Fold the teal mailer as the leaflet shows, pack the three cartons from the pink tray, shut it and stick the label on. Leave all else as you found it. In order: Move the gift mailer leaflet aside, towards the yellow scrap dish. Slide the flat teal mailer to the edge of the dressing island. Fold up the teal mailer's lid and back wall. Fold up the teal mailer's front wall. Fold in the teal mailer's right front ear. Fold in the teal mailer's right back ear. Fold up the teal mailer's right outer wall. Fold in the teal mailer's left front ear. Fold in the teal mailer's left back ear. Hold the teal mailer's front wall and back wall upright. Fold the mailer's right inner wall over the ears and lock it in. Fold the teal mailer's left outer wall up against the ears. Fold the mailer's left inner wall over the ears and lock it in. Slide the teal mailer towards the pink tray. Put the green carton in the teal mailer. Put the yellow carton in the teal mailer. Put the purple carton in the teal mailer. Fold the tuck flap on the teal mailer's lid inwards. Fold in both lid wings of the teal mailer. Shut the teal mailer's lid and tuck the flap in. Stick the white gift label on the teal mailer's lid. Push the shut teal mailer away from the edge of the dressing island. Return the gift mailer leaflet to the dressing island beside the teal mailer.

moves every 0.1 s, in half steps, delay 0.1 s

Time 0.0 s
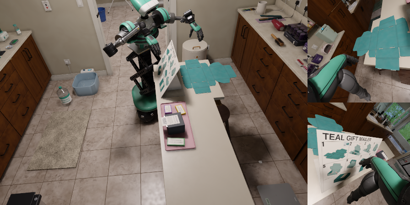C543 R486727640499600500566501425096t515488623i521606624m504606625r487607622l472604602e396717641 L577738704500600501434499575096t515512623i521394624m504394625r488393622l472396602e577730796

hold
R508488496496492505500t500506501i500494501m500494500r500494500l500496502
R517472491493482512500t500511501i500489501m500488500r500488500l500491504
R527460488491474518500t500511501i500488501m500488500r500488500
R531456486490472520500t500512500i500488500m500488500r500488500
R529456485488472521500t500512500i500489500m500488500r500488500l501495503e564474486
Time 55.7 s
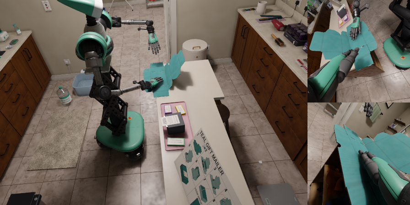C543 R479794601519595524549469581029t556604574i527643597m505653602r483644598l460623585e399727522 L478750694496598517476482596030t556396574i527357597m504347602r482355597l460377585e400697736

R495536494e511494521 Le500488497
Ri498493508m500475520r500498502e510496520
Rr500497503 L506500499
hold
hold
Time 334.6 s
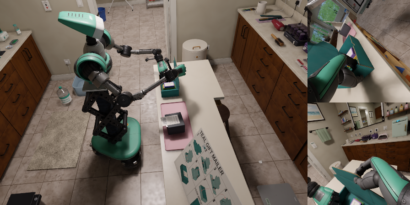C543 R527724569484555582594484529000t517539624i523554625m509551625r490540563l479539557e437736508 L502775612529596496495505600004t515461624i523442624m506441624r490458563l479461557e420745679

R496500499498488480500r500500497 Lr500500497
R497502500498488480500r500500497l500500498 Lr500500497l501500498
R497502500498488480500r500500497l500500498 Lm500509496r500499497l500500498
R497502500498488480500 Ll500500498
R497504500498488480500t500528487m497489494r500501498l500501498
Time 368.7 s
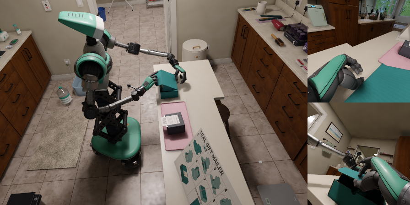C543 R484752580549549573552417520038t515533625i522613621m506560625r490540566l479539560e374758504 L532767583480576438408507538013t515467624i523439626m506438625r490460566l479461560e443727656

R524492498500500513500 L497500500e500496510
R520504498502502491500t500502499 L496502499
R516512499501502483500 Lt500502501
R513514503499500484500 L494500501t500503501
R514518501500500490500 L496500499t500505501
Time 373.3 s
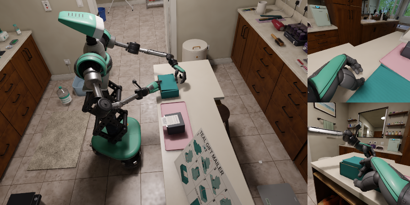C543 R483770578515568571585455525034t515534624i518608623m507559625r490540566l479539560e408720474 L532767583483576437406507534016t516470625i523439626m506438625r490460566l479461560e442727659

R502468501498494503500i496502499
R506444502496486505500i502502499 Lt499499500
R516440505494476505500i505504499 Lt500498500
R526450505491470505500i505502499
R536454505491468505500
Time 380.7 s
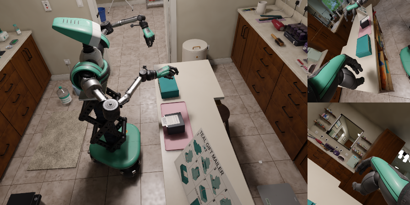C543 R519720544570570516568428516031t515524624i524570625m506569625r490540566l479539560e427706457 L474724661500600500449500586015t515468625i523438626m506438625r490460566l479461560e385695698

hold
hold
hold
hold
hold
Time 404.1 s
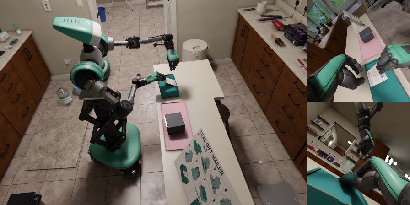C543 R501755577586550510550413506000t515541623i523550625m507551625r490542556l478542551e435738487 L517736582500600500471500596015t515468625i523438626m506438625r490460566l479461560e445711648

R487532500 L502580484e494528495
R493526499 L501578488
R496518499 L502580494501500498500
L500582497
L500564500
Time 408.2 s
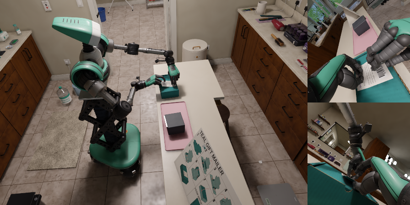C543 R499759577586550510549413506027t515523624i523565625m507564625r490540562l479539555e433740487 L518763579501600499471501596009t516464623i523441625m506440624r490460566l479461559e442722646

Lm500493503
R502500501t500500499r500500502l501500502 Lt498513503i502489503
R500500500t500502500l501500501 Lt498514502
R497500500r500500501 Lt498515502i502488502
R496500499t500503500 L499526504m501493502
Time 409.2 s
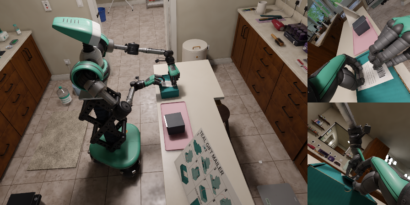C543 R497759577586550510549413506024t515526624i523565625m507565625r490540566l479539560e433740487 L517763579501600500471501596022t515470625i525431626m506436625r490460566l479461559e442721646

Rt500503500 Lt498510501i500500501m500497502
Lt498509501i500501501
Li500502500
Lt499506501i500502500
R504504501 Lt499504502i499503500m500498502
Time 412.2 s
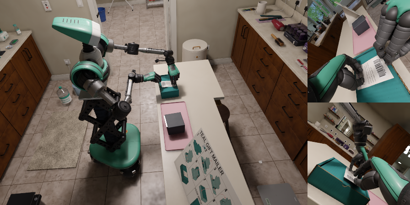C543 R497756577561579512577438516000t515539624i524552626m506551626r490540566l479539560e436734482 L517763579501600500471500596015t515469624i523439625m507438625r490460566l479461559e442721646

R579526509t500504500
R559536505t500503499i500498499m500498499 Lm500499501
R534538501t501508497i499495498m500496498r500500498l500501498e503504510
R513528500t501511496i498494498m500494497r500500497l501500497 L500526500t500495499
R506514499t500503499i499498499m500498499r500500497l501500497 Lt500495499
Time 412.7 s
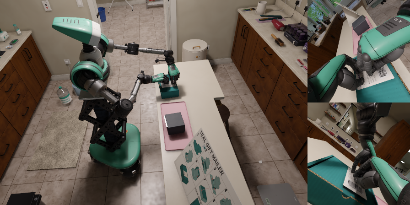C543 R507763578561579513577438516000t515543623i524550626m506550625r490540564l479539558e437734485 L517763579501600500471500596015t515469624i523439625m507438625r490460566l479461559e442721646

Rt500505498i499496498m500497498r500500497l501500497 Lt500495500
Rt501511496i498493497m499494496r500500497 Lm499499502
Rt502514494i498492496m499492495r500500497l500500498
R504510498t501509496i499496498m499495497r500500497l500500498 Li501498500
R504512498t500500499i500501500m500499500l500500498 L502526501i501499500
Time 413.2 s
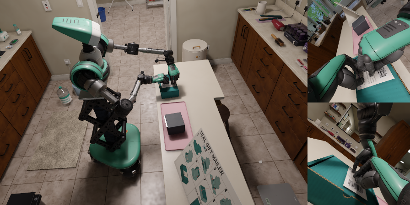C543 R507763578561578513577438516000t515544623i524548625m506550625r490540559l479539554e437734485 L517763579501600500471500596016t514469625i524437626m506439626r490460566l479461559e442721646

R504514498i500501500m500499500r500501498l500501499 Lt501495499i500500499m500498501
R504516498m500499500r500502500 Li500501500
Rt500506498i500498499m499496498 Lm501498501
Rt501512495i499495497m499493496r500501500l500501500 Lt501495499
R497516498t501511495r499501498l500501499
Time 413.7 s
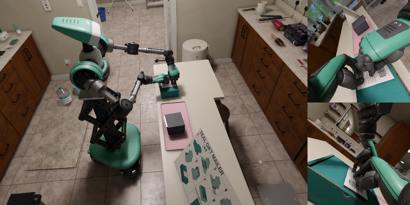C543 R507763578561578513577438516000t514545622i524548625m505550625r490542559l479540553e437734485 L517763579501600500471500596015t515469625i524438625m506438625r490460566l479461559e442721646

R488516496
R478514496i499497498m500494497l500501498 Lm500498501
R474514495t501504498i499496498
R474514495t501499501i499498500m501496499l501500500 Lt501495498
R474514495r500500502l501499502
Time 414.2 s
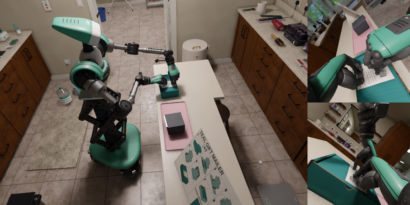C543 R501764578561578513576438516000t514546621i525548625m505551625r489542557l478541552e435736484 L517763579501600500471500596015t515468624i524438625m506438625r490460566l479461559e443721646

R482514496r500499503l501499503
Rm501495498 Li500499500
Rt500500501i498496499r500499502 Lt500499500m500496502
R500512500l500500501 L500526503t500500501i500497501m500495502
Rt501500501i497495498m500494497
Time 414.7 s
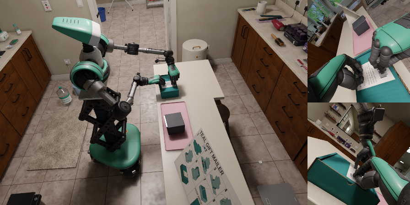C543 R499765577561578513576438516000t515547622i525550626m507552626r490541560l478540555e434737483 L517763579501600499471501596010t516464623i524439625m506439624r490460566l479461559e442722646

Lt499502501i500497501m501495502
Ri498495498 Lt499503501i500497501m501495502
Rt501501500i499496498m499495497 L500524503t499504501
Rt501502499 L500520503t499505501i500496501m501494502
Ri498496498m499494496r500500499l501500499 L493516502t499506501
Rt501504499i498495498m499493496r500501499 L484514501t499507501m500494503
Rr500501498 L476514499t500507502
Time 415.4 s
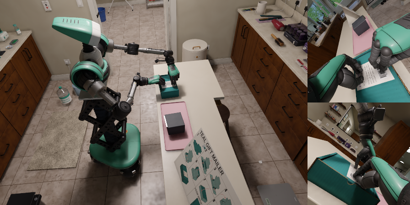C543 R499765577561578513577438516000t514547621i524549625m506552626r490541560l479540554e434737483 L516763579501600500471501596014t514467624i523437625m507437625r490460566l479461559e442722647

Rt502505499l500501499 L471516498t500506501
Rt502506498i498495498m500492496 L486516499t501504501i501499501m501497502
Rr500500498l500501499 L508516503t501501500
L524516506t501500500m501498502
Rt502507497i498494497r500501499l500500499 L532516507t500499500i500499500
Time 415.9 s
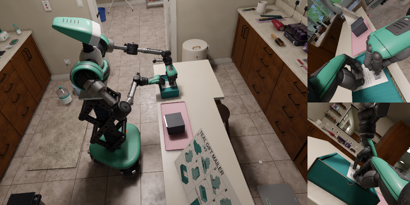C543 R499765577561578513577438516000t515548622i524549625m507552626r490542558l478541553e434737483 L515763579501600499471501596020t517471625i524437626m507437626r490460566l479461559e441723648

Rr500501499 L537516508t498498500i499500500
Rt502506497m498490495 L537516508i500501500m499497502
Rt501501500i498495498m499492497l501500500 L528516506t497498500
Rt501499501i498496499m499493498r500499502l501499501
Rr500499503l501499502 Lt497499500
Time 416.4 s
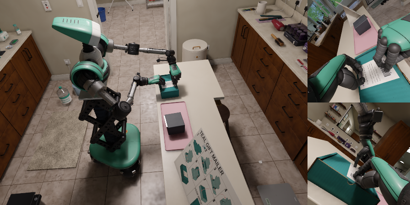C543 R499765577561578513576438516000t514548622i524549625m507551626r490543557l478541552e434737483 L521763579500600500471501596016t517469625i524438626m506438626r490460566l479461559e444720642

hold
Rt501500500m499493496l500500502 Lt496500499i500500499
Rr500500501 Li499500499
R501512498 Lt497498499i499503499m500499501
R492494491499496502500 L495492509500494500500t500496500i500504500m500505500
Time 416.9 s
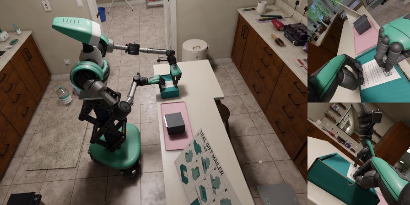C543 R499765577561578513576438516000t514548622i524549625m506551627r490542560l478540555e434737483 L521763579501600500471501596015t514468624i523438625m506438625r490460566l479461559e444720642

R479470478499488502500 L484458518497488498500
R463466463501480498500i499497499m500496497 L468446525491480493500t501497500i500504500m500506499
R445482450502472497500t502503499m500496497e455458412 L450462532486472489500t501496500i500504500m500506499
R436510445504468495500t502505499i499497499m500495497r500500499l501500499e440456408 L437486535484468488500i500505500m500505500
R441524446502468494500t502506498i498496498m500494497 L436492536484466488500t501497500i500505500m500505500
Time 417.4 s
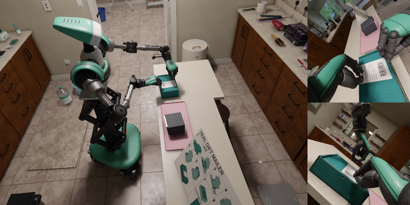C543 R487761567558577527570436531000t515546622i524550626m506551626r490542560l479540555e425729466 L510754587510599491451513586001t515462624i524446625m506447625r490460566l479461559e434725661

R464552462500476497500t502507497i498495497m500494496r500500498l500500498 L439496536484466488500t500496500i500505500
R491578483500488500500t501505498i498495498 L441496537484468488500
R507568498t501507497i498493497m499493496r500501498l500501498 L441496537483468489500t500496500
R504534501t501497501i499498500m499497499r500501497l500501498 L441496537483468489500t500497499i499503499m500503499
Rt501496500i500499499m499498499r500500499l501501499 L439496536484468488500t501490496i498506498m500506497r500500498l500500498
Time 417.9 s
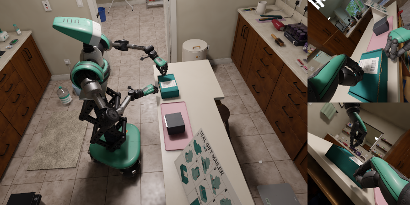C543 R485774564557576531567435537000t515547622i524550626m506551626r490542558l478541552e418729461 L497753595523596482432529568000t515459624i524449626m506449625r490460566l479461559e412728680

Rm499498499r500499501l501500501 L437494535484468488500t501493497i499504498m500504498r500500497l501500497
Rr500499503l501499502 L441500527485468486500t500497499i500502499m500502499r500500497
Rl500499502 L448510518485468483500r500500497l501499497
Rt501499500 L458522505486470482500
Ri501502500l500500501 L468534493489472479500r500499498
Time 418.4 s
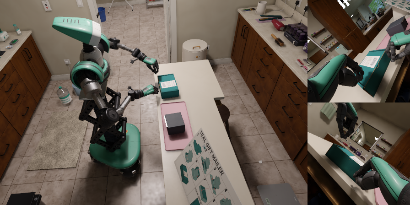C543 R485774564557576531567435537000t514543622i524548625m505550625r490541560l478540554e418729461 L483754601544587479422549540000t515459624i524450625m507450625r490460561l479460555e391729688

Rt501499500 L475546483488472476500
Rr500500501 L479554478490470474500e424594431
L489572484493476479500e426586422
Ri501503501 L503592490495482486500e436572420
Rt501499501 L506580495498490493500e455550440
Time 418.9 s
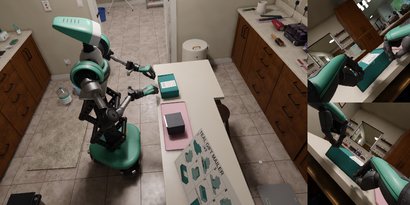C543 R484774563557576531567435537000t514543621i524548625m505550625r490541561l478541555e418729461 L481771597562577483426564520000t515459624i524450625m507450625r490459561l479460555e374750672

L505540496e481522470
Le496506492
Rt500498500
hold
Rm500500499
Rm500500499
R498498499m499500500
Rm500500501
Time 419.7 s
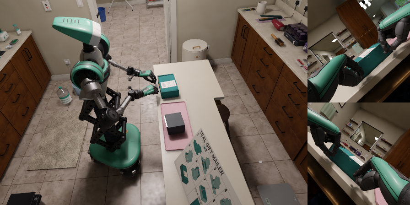C543 R484774563557576531567435537000t515543621i525549625m505550625r490541561l478541555e418729461 L481773597563576484427565520000t515459624i524450625m507450625r490459561l479460555e371753668

hold
Rt501499501i500501500m501499500
hold
R503498502m500499499 L502498501
R514496505501500498500 L510494500498500499500
R525494507 L518492499
R528494504 L524496501
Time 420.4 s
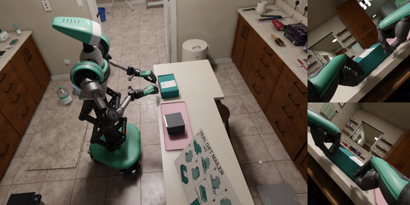C543 R487773564557576532566435536000t515542622i524548625m505550625r490541561l478541555e419730461 L483772597563576483427565519000t515459624i524450625m507450625r490459561l479460555e373753668

R528498504e517496508 L526498502501502498500
R529500505e517496511 L530498503
R536500505e517500514 L538500507
R546498506e519502515 L548498507
R553500506500502500500e524502518 L555500507499502502500
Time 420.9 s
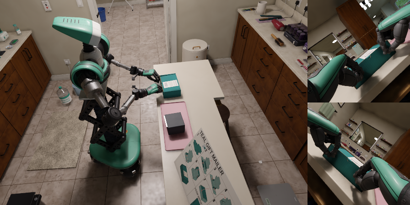C543 R494773565557576532566435536000t515542622i524548625m505550625r490541561l478541555e423729464 L491772598564575483428566520000t515459624i524450625m507450625r490459561l479460555e380753668

R561498507e526500522 L562498508
R564498509e528500526 L567498509
R565498508e528502526 L567498509500502500500
R565498508500502497500m501499500e528502529 L567498509
R565498508 L567498509
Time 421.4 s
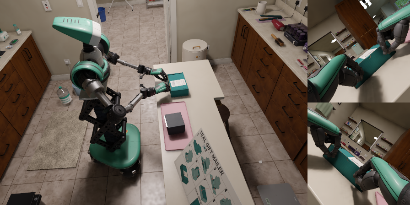C543 R511773567558576531567435536000t515542622i524548625m505550625r490541561l478541555e430730471 L507772600563576482427565521000t515459624i524450625m507450625r490459561l479460555e394752667

R565498508500502500500m500498499 L567498509498502499500
R565500508 L567498509
R565498508500502500500 L565498508500502500500
R562498508m500499499 L564498509
R558498507500502500500e526494535 L561498507
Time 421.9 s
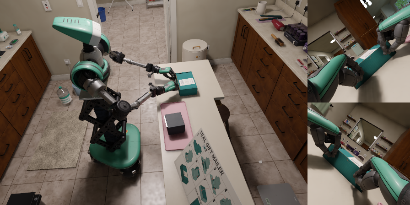C543 R528773569558575530567434535000t515542622i524548625m506549625r490541561l478541555e437730480 L525772601563575481428566522000t515459624i524450625m507450625r490459561l479460555e408749663

R553498506500502500500e524494534 L555498507500502500500
R549498505e520496533 L551498507
R544500506500502500500e517500531 L545498507
R536498505i501503501e513498528 L539498505
R529500502e510500523 L530500503
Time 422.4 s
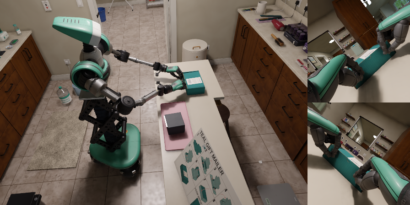C543 R541773571559576529568435534000t515542622i524548625m506549625r490541561l478541555e442729488 L538772603562576480428566523000t515459624i524450625m507450625r490459561l479460555e418745659

R522498502e508500516 L520496503
Re505502509 L509498502
R503498500i500501500
hold
hold
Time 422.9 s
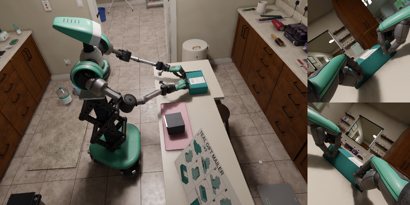C543 R544773571559576529568434534000t515542622i524549625m506549625r490541561l478541555e443729490 L542772604563576480428566523000t515459624i524450625m507450625r490459561l479460555e420743658

R500500500t500500499 L500500500
hold
L500502500
Rt500501500
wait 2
R470474487498502503500t501500500i502505502 L464482505502504501500i499501500m499501500
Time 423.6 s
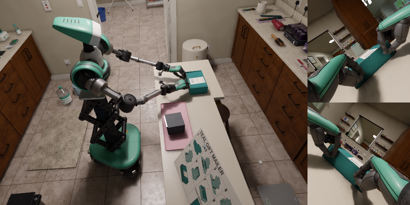C543 R545773571559576529568434534000t515541622i524548625m506549625r490541561l478541555e443729490 L542772604563575480428566523000t515459624i524450625m507450625r490459561l479460555e420744658

R442450470492504507500t500494501i502508502m501506501r500499502l500500501 L430464512505506504500t500503500i501495501m500494500r500500502l500500502
R446430445483506515500t500486501i502516502m501514501r500498503l500500502 L420448531508512509500t500512500i501488501m500486500r500501503
R472422432478506521500t499482501i501518501m500518500r500499505 L429442546512518514500t500517500i500486499m500485500r500502503e484390609
R493418421475508526500t500487501i501515500m500514500l500500502 L439442562514522518500i500485500m500485501r500501503l500500502
R499422420474508528500t500494501i499510499 L444446565514522521500i499490500
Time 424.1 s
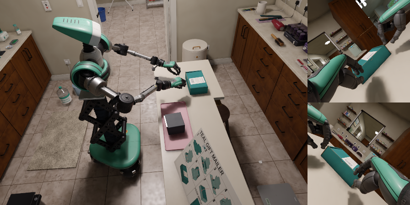C543 R535758559552584518576446537023t515526623i526564627m506564625r490540565l478540556e443707474 L526762610555581480427559534019t515471624i524438625m506436625r490460564l479460557e414725681

R501426424475508526500i499503499l500500502e494390472 L448450563512522520500l500500502
R498428430477508523500e492406484 L450450558512520517500r500499501
R498432435478508521500t500501500i499499499l501499502 L453454554512518517500l500501501
R498434438481508521500 L454456553512516517500e463438525
R499438439481506521500 L454460550511518516500e460468519
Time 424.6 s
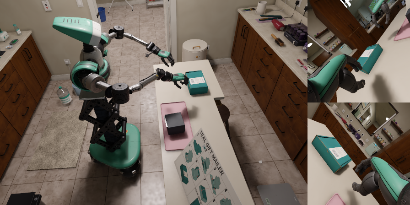C543 R534741540534594497587470540031t515523624i524569626m506569625r490540566l479540559e441686469 L513750626539590482426543552031t515476624i524431626m507430626r490460566l479460559e406699693

R502436433477508523500t500501501 L450464555511522519500e452484519
R502432423474508523500 L444464563514524521500
R498432418474510528500t500501500 L437472568516526522500
R498438415474510528500 L436476569516526522500
R501440414472510529500 L436478569516526522500
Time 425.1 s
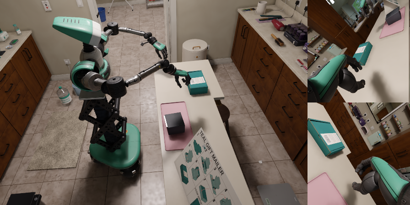C543 R533724520512596476593497536029t515525624i524569625m506569625r490540566l479539560e439676470 L498743641521597487433524570031t515476624i524430626m507430626r490460566l478461559e395695696

R502444413471510528500 L438480570516526522500
R501442414472510526500e511466531 L438482570517526521500
R502444413472510526500e513468538 L440482567517524521500
R500444412471510528500e516472545 L458486548512516517500
R500446412471510528500 L481492521
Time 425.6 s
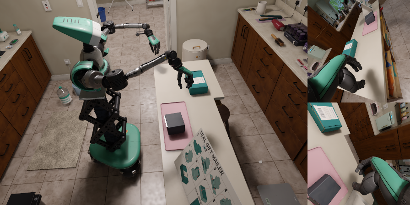C543 R532708494484586451592531524029t515525624i524569625m506569625r490540566l479539560e442668478 L481738660502600499448501585031t515476624i524430626m507430626r490460566l478461559e389694698

R503446411472510526500 L496496505
R502450413472510526500
R501466440478506518500
R498484476
hold
